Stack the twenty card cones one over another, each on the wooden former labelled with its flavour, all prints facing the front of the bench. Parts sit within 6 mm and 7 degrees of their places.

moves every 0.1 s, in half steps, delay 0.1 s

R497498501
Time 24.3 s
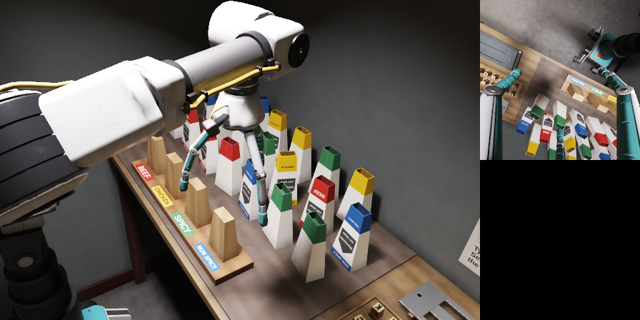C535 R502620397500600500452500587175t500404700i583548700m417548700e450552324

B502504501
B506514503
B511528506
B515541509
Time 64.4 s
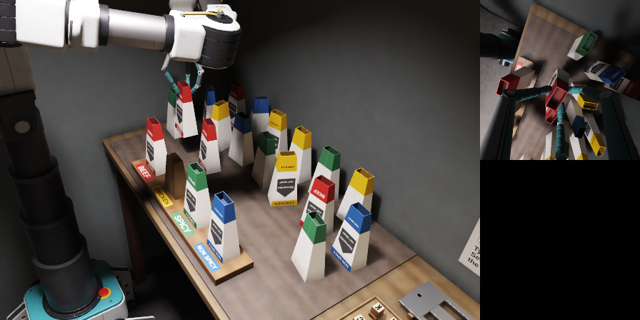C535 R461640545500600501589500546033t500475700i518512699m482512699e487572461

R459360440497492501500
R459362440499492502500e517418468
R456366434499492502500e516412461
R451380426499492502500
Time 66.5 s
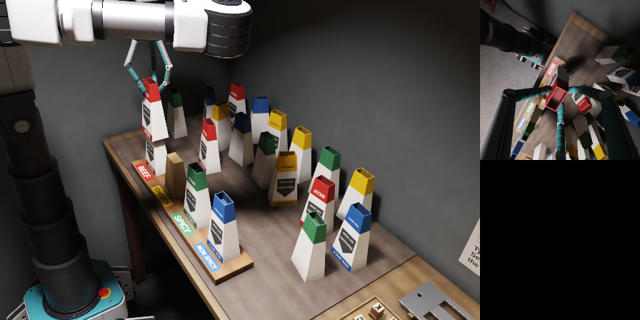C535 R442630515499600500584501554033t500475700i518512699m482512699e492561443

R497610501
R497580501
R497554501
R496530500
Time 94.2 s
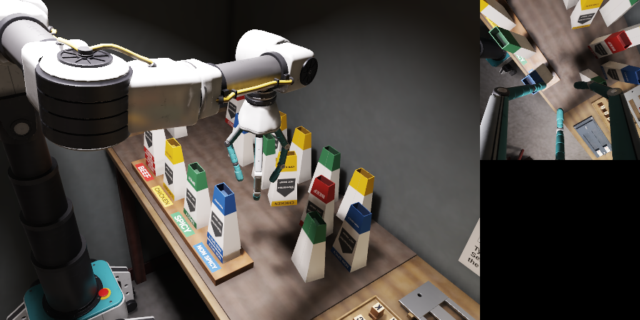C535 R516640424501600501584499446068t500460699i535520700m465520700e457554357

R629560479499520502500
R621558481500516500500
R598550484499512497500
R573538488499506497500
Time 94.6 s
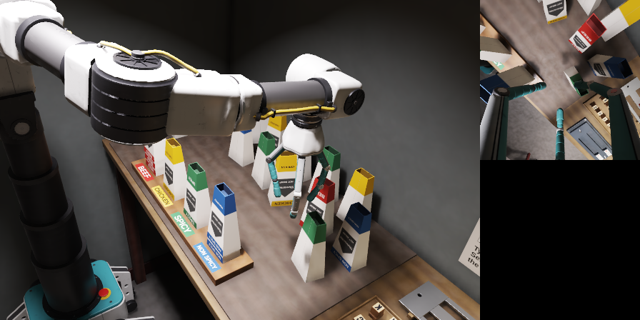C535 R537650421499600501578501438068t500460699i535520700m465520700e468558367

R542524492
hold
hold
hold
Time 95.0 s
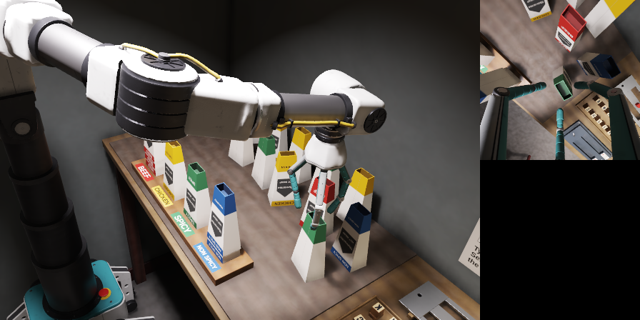C535 R546655420499600500576501436068t500460699i535520700m465520700e472561373

R497496501
hold
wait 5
R496524502t500506500i495497500m505497500
R495548501t500511500i490494500m510494500
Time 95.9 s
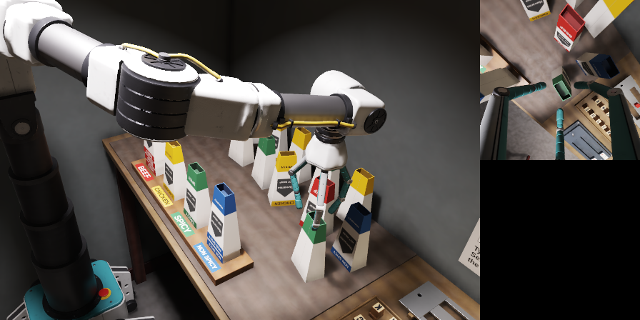C535 R547655419500600500576500436068t500460699i535520700m465520700e472561373

R495558501t500512500i489494500m511493500
R497546501t500512500i489494500m511493500
R497526501t500504499i495497498m505497498
Rt500506499i492495498m508495498
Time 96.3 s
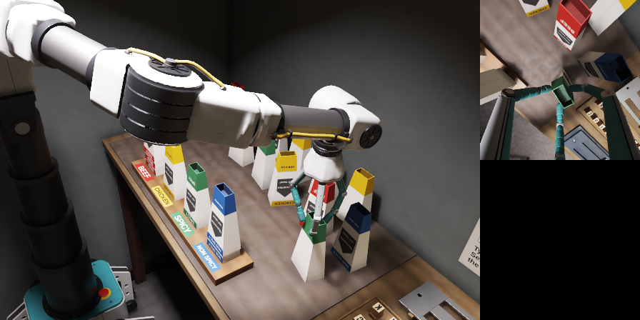C535 R547663420500600500576500436039t500475700i523513700m478512700e473563375

Rt500501500i498498500m502499500
Rt500506499i493496499m507497499
Ri492495498
R495496501
R489474507m506499499
R478446513500504500500
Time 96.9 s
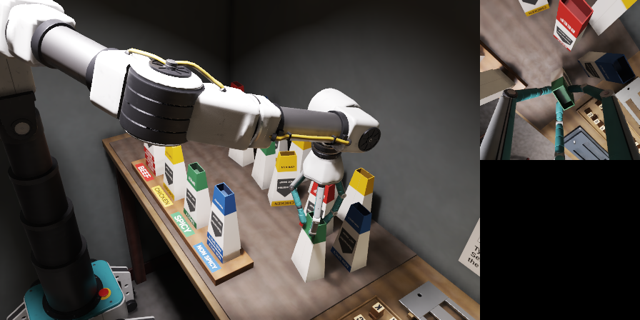C535 R547664420500600500576500436034t500477699i522513699m481510699e473564375

R460418527500522500500m506500499
R443404540500544500500
R434406547500566500500
R434416547500580500500m506498498
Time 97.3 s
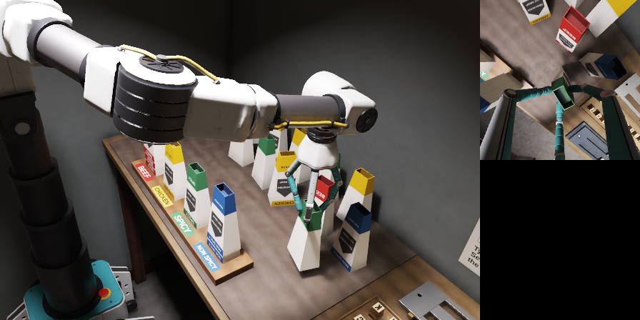C535 R542655423500600500570500429034t500478699i522513699m481510699e471560371

R436424545499588502500
R437430544499594502500
R437432544499596502500
R436432545500596500500
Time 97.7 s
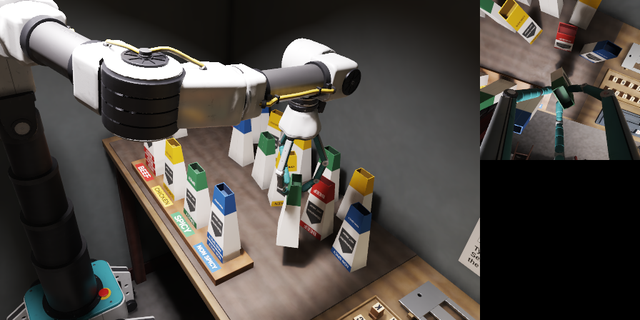C535 R533643430501600500533500405033t500478699i522513699m482509699e469557368

R438432545500596500500
R438432545500596500500
R437434544499596502500
R438432545499596502500
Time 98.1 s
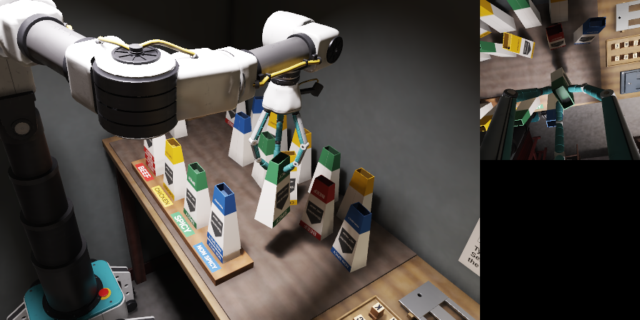C535 R523632437501600500482500402033t500478699i522513699m482509699e468556367

R438432545500596500500e505486503
R438432545500596500500e505484503
R437434544500594500500
R437434544499594502500
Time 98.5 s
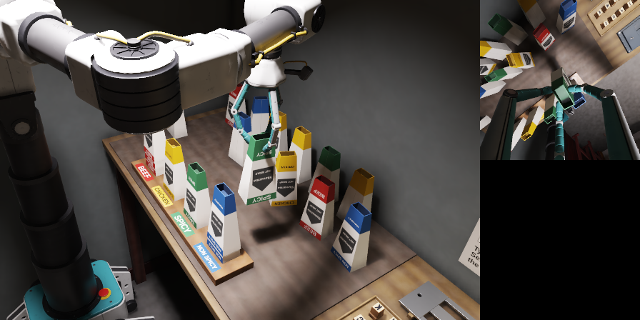C535 R514622444501600500436500424033t500478699i522513699m482509699e468554368

R438434545499596502500
R438434545499596502500
R437436544500596500500m506500499
R436440541500596500500
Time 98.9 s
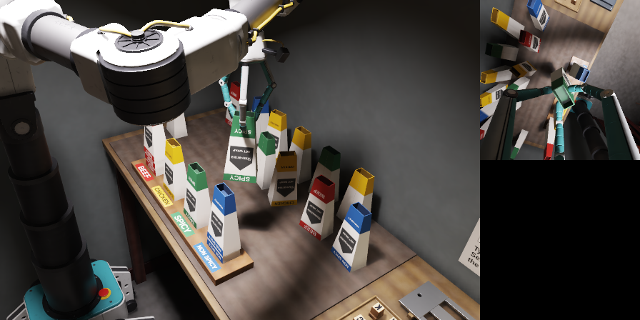C535 R505612451500600499406500465033t500478699i522513699m482509699e471552370

R432454536500596500500
R428470531499594502500
R414500523499584502500
R405526515499570502500
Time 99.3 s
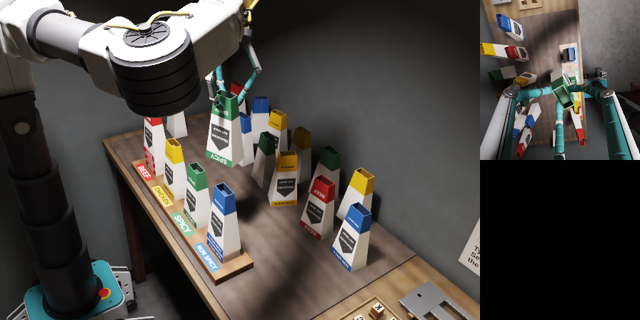C535 R495605456500600499401500515033t500478699i522513699m482509699e473551373

R412540508500548500500
R426538502
R452526502
R474514501
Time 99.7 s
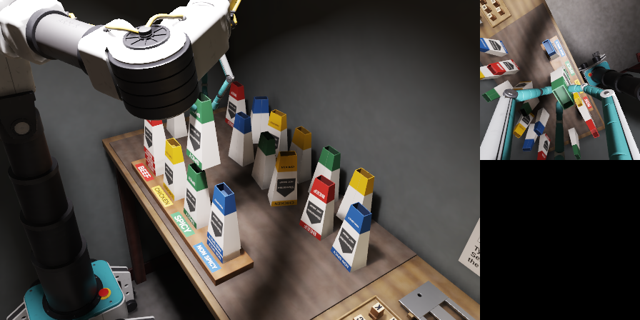C535 R482609458500600499411500545033t500478699i522513699m482509699e473552373

hold
hold
hold
hold
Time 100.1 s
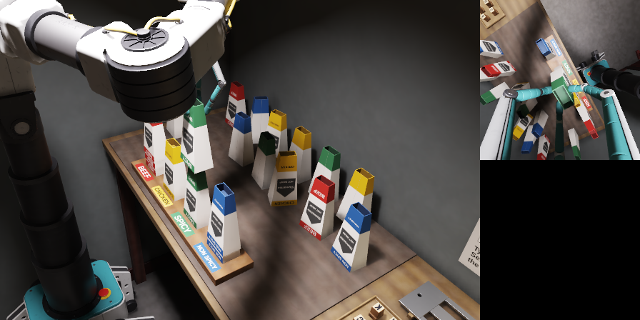C535 R479611458499600499411500546033t500478699i522513699m482509699e472553372

hold
hold
hold
R496500502
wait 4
R497524501499498502500
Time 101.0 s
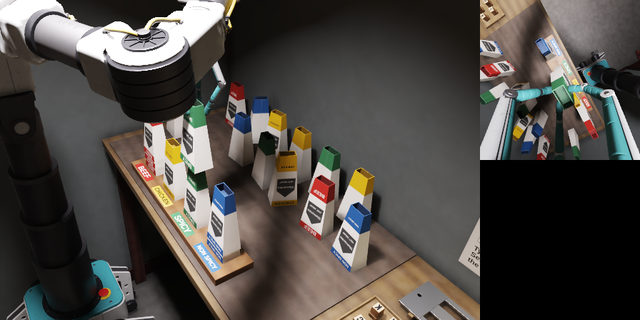C535 R479612458499600499411500546033t500478699i522513699m482509699e472553372

R499554502e492508490
R499594502496498502500e493516491
R499620502e493522491
R497638501m506501499e494528494
